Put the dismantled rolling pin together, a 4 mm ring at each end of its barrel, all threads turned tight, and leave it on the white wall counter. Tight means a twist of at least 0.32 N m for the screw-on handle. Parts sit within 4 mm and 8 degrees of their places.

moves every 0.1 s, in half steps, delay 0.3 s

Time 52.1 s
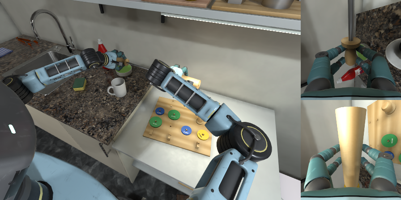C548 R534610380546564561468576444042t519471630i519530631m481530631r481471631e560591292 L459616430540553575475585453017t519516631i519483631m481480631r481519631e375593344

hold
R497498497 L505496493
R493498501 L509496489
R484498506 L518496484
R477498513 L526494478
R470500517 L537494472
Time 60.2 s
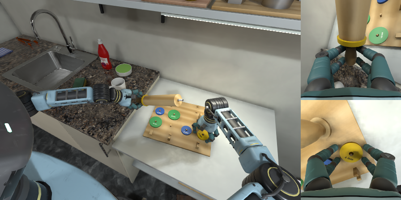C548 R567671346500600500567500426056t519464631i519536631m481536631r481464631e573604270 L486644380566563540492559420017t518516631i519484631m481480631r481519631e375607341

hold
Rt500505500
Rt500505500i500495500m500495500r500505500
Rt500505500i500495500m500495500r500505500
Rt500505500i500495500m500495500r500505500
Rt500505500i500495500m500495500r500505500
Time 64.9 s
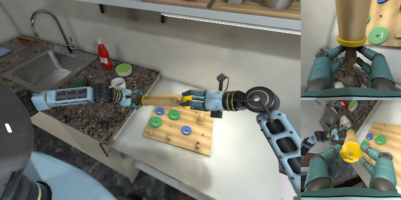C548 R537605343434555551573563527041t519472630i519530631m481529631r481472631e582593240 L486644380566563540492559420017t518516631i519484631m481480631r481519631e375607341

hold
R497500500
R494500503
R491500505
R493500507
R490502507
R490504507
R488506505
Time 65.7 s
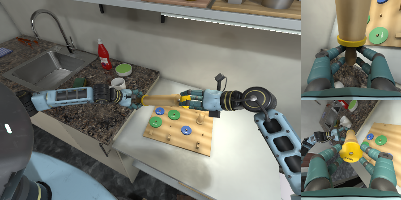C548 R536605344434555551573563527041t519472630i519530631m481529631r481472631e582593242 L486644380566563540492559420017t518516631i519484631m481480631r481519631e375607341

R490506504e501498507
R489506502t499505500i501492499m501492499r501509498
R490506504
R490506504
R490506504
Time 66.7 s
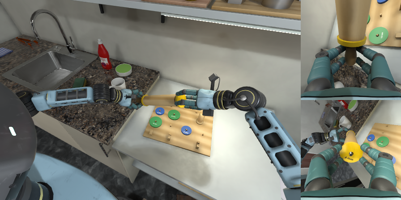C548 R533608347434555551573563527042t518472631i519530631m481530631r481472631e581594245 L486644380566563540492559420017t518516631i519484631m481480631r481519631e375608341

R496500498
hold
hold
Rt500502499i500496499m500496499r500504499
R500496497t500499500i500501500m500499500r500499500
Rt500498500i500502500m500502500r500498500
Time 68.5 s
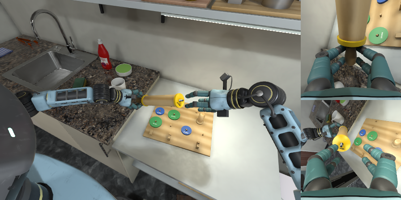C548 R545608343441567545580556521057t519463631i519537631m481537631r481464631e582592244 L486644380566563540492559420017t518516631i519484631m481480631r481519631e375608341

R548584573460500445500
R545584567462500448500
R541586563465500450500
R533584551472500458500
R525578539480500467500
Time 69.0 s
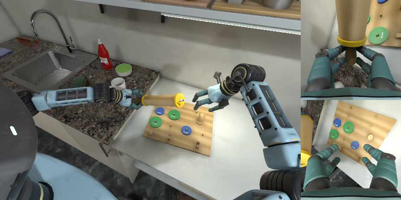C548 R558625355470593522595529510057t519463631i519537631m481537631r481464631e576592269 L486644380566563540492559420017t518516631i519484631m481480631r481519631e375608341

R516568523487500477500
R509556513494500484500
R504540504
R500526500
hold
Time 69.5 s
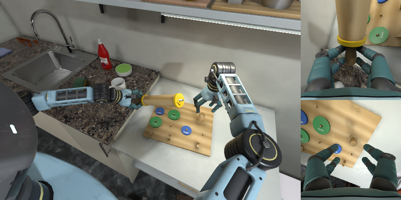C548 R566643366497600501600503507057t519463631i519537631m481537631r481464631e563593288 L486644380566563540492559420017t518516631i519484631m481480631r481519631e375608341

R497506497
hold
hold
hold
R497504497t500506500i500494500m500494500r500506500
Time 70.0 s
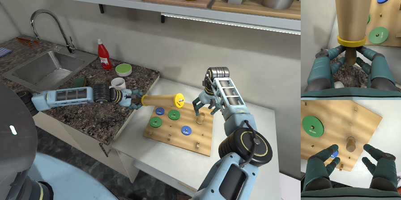C548 R567649367500600500600500507057t519463631i519537631m481537631r481464631e561595290 L486644380566563540492559420017t518516631i519484631m481480631r481519631e375608341

R499510499500498500500t500512500i500488500m500488500r500512500
R499522499t500512500i500488500m500488500r500512500
R499530499501498501500t500504500i500495500m500495500r500504500
R499534499t500504499i500493499m500493499r500507499
R500534497t500504500i500495500m500495500r500504500
R499530496500500500500t500504499i500495499m500495499r500505499
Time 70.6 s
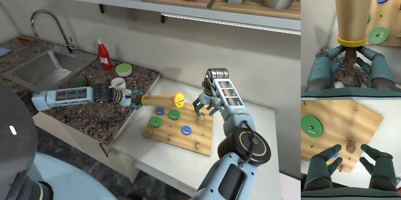C548 R567651367500600500600500508039t519473631i519529631m481529631r481472631e561595290 L486644380566563540492559420017t518516631i519484631m481480631r481519631e375608341

R499526496t500502500i500498500m500498500r500502500
R499520496t500503499i500495499m500495499r500505499
R497514497t500499500i500501500m500501500r500499500
Rt500502500i500496499m500495499r500504499
Rt500499501i500502501m500502501r500499501
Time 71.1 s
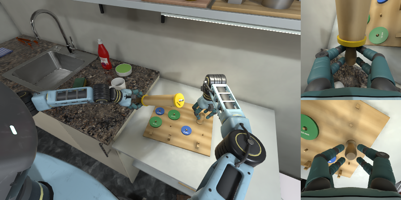C548 R567659367500600500600500508028t519478630i519522631m481522631r481478631e560598291 L486644380566563540492559420017t518516631i519484631m481480631r481519631e375608341

Rr500499501
Ri500502501
hold
R500498497t500505500i500495500m500495500r500505500
hold
Rt500505500i500495500m500494500r500505500
Rt500505500i500495500m500494500r500505500
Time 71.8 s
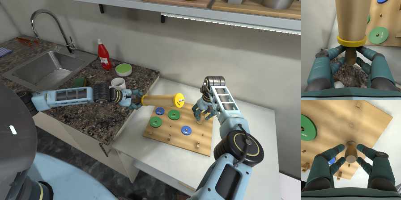C548 R567661367500600500600500508027t519478631i519522631m481522631r481478631e559599291 L486644380566563540492559420017t518516631i519484631m481480631r481519631e375608341

Rt500505500i500495500m500495500r500505500
Rt500505500i500495500m500494500r500505500
Rt500505500i500495500m500494500r500505500
Rt500505500i500495500m500499500r500501500
Rt500500499i500495500
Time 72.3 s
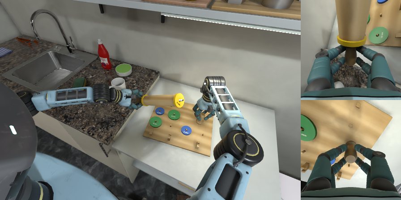C548 R567661367500600500600500508013t519486631i519515631m481515631r481485631e559599291 L486644380566563540492559420017t518516631i519484631m481480631r481519631e375608341

Rt500503498i500496498m500493497r500506497
Rt500507497i500491495m500486494r500513495
Rt500509497i500490495m500485494r500514495 Lt501469483i499542471r499455467
Rt500507497m500487495
R499494496i500490496r500512495
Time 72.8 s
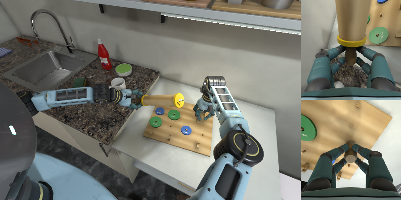C548 R567661367500600500600500508006t519488631i519511632m481513632r481487631e559599291 L486644380566563540492559420017t518516631i519484631m481480631r481519631e375608341

R499490496
R497480497t500506498
R496470496501500501500m500487494r500513495
R496452493504498504500i500490495m500486494r500513494
R495436488507496507500
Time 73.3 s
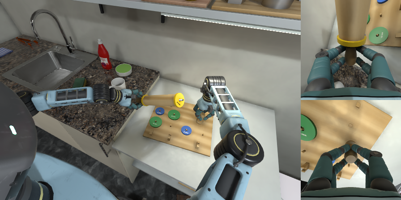C548 R567660367500600500600500508001t519492630i519509630m481511631r481489631e559599291 L486644380566563540492559420017t519516631i519483631m481480631r481519631e375608341

R492418480512492516500t499506497
R487406468518490522500i500489495m500485493r500515493
R484396453524488529500t499507496i500488494m500484492r500516492
R478390441530486535500t499507497i500487494
R473388432534484540500
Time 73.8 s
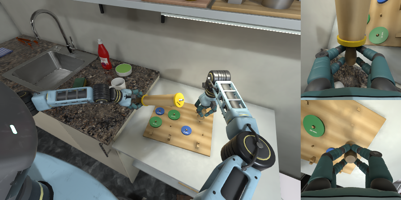C548 R566650366495600504599504511000t519493630i519508630m481510631r481488631e564596287 L486644380566563540492559420017t519516631i519483631m481480631r481519631e375608341

R470390427535482541500
R471390424538482541500e540492395
R471390424539482543500e531490392
R469390422541484541500
R468394427539484540500
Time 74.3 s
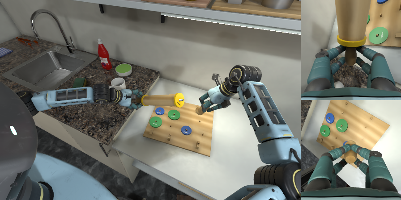C548 R561627355470592524594524524000t519493629i519508630m481510631r481489631e577593267 L486644380566563540492559420017t519516631i519483631m481480631r481519631e375608341

R466406436538486536500
R464424449534488531500
R462448467527492524500
R460470483519494518500
R462492500511496512500
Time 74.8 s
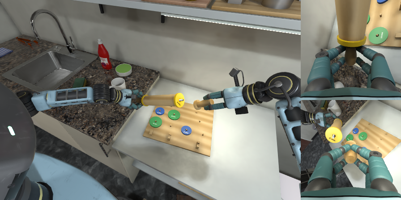C548 R554603340443569544581539545000t519493629i519508630m481510631r481489631e582591243 L486644380566563540492559420017t519516631i519483631m481480631r481519631e375608341

R466508510
R475512512
R483510508501500501500
R489504502
hold
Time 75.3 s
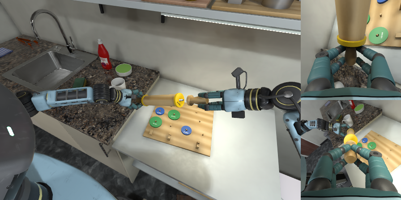C548 R546597337433555550574541553000t519493629i519508630m481510631r481489631e582590236 L486644380566563540492559420017t519516631i519483631m481480631r481519631e375608341

hold
hold
hold
R497500500
R494502503
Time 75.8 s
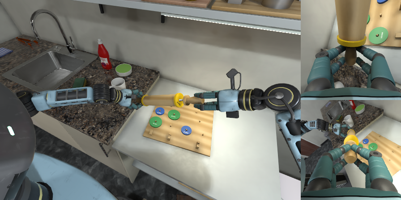C548 R544598338433554550573542554000t519493629i519508630m481510631r481489631e582591237 L486644380566563540492559420017t519516631i519483631m481480631r481519631e375608341

R491504505499500499500
R490504507
R490504507499498499500
R490504507
R490504504
R490506504
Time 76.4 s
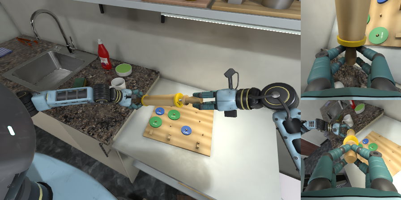C548 R543599339433555549574542553000t519493629i519508630m481510631r481489631e582591238 L486644380566563540492559420017t519516631i519483631m481480631r481519631e375608341

R489506502
R487506504
R489504502
R490504504
R493502501
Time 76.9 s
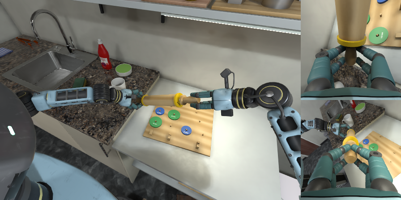C548 R542601341433555549573542554000t519493629i519508630m481510631r481489631e582592240 L486644380566563540492559420017t519516631i519483631m481480631r481519631e375608341

hold
hold
R497498497484514512500
R497498497463530528500
R497500497439550546500
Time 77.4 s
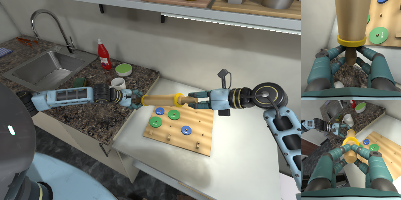C548 R540602342432555549573542554000t519493629i519508630m481510631r481489631e582592241 L486644380566563540492559420017t519516631i519483631m481480631r481519631e375608341

R499500499421564559500
R499500499411572566500
R497500497407576570500 L497496497499500496500
R497498497407576570500
R496500496407576570500
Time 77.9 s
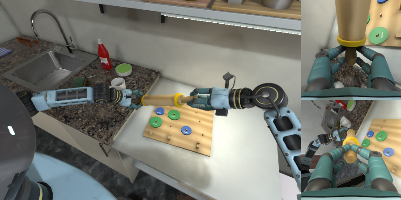C548 R540602342432555549566574509000t519493629i519507630m481510631r481489631e582592241 L486644380566563540492559420017t519516631i519483631m481480631r481519631e375608341

R496498496407576570500
R497500497407576570500
R497498497407576570500e502490496
R497500497405576571500
R496498496405576571500
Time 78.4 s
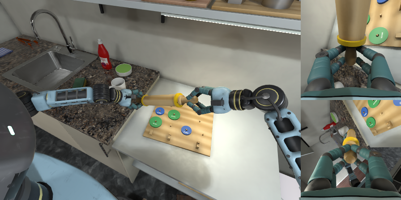C548 R540602342432553550504571430000t519493629i519507630m481510631r481489631e582591240 L486644380567563540492559420017t519516631i519483631m481480631r481519631e375608341

R496498496407576570500
R496498496407576570500
R496498498407576570500
R496498498406576573500
R496496498408576571500
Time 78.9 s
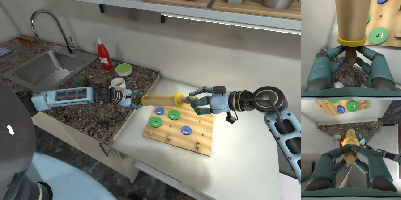C548 R540602341433553552437496422000t519493629i519507630m481510631r481489631e582589238 L486644380567563540492559420017t519516631i519483631m481480631r481519631e375608341

R496496498407576570500
R496496498407574570500
R496498498405576571500 Lt500469482
R497498500408576571500
R499498499407576570500
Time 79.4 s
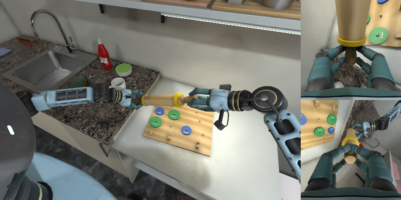C548 R540602341434554552434425494000t519493629i519507630m481510631r481489631e582588238 L486644380567563540492559420017t519516631i519483631m481480631r481519631e375608341

R499498499411572569500e500488506 Le497500500
R496498498433554551500e500480503 Le497500500
R493498498456534532500e499468501 Le500502500
R496498498475520517500e496456498
R496498498482514513500e493438495
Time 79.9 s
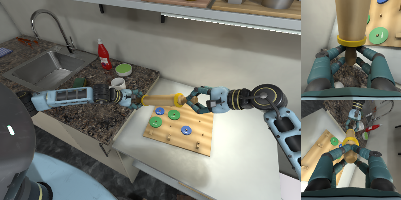C548 R540602342434555551496430571000t519493629i519507630m481510631r481489631e582587239 L486644380567563540492559420017t519516631i519483631m481480631r481519631e375608341

R499498499484514512500e492436497
R500500497484514512500e489436497
R500500497488512508500
R500500497
R500500497497502500500
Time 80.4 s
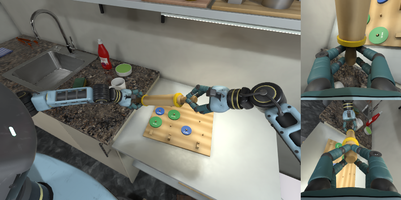C548 R540602342434555550517446582000t519493629i519507630m481510631r481489631e581577238 L486644380567563540492559420017t519516631i519483631m481480631r481519631e375608341

hold
hold
hold
hold
R496498496
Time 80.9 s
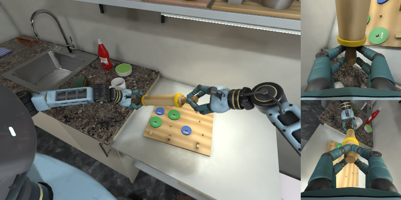C548 R540602342434556551522450584000t519493629i519507630m481510631r481489631e580573237 L486644380567563540492559420017t519516631i519483631m481480631r481519631e375608341

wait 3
Rt499506497i500489494m500485493r500515493
R496498498504496496500t499499500i500497498m500494497r500507497
R496498498519484485500t499490501i500509501m500505500r500495500e503510503
R497498497537470472500t500486501i500514501m500511500r500490500
R497500497560452456500t500486501i500515501m500512500r500490500
R497498497580436442500t500491501i500513501m500512500
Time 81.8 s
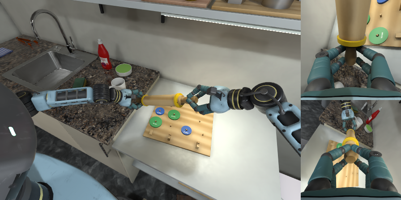C548 R540602342434556551521449584000t519492629i519508629m481510631r481488631e580573237 L486644380567563540492559420017t519516631i519483631m481480631r481519631e375608341

R496498496590426433500t500497501i500506501m500505501r500497501
R496498496595422429500i500501500m500501500r500499500
R497498497596420427500t500501500i500498500
R497498497596420427500i500498500
R497498497596420427500m500499500
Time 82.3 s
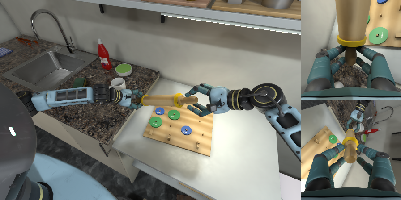C548 R540602342434555551472419551030t519477631i519523631m481523631r481478631e581576237 L486644380567563540492559420017t519516631i519483631m481480631r481519631e375608341

R497498497596422427500
R497498497596422427500
R499498496596422427500
R499500496596422427500e500498506
R497500497596422427500
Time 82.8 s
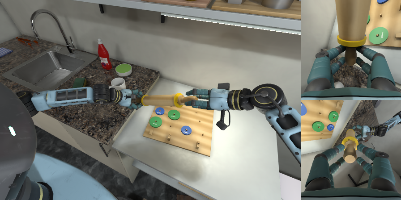C548 R540602342433554551426445461027t519478631i519522631m481522631r481478631e581579237 L486644380567563540492559420017t519516631i519483631m481480631r481519631e375608341

R497498497596420427500
R497498497596420427500
R499498499596422427500
R499498499598422429500
R497498497598422429500
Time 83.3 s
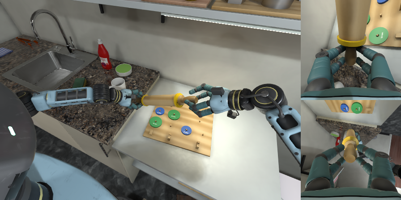C548 R540602341432554550460530413027t519478631i519522631m481522631r481478631e581580237 L486644380567563540492559420017t519516631i519483631m481480631r481519631e375608341

R497500497598422426500
R497500497598422426500
R499498499596422427500e500500503
R499498499596420427500
R497496497598420429500
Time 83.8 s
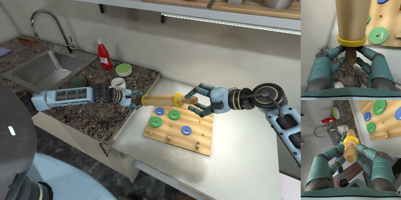C548 R540602341433555550537583459027t519478631i519522631m481522631r481478631e581581238 L486644380567563540492559420017t519516631i519483631m481480631r481519631e375608341

R497498497598420429500
R497498497598422429500
R497498497596422427500
R497498497593424430500
R497498497582432438500e500500503
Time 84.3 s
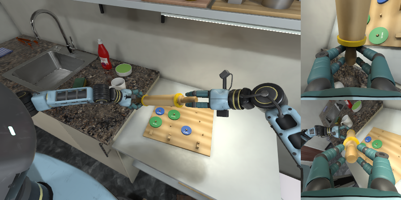C548 R540602341433555550574546549027t519478631i519522631m481522631r481478631e582582238 L486644380567563540492559420017t519516631i519483631m481480631r481519631e375608341

R499498499564446452500
R499498499541468471500
hold
hold
hold
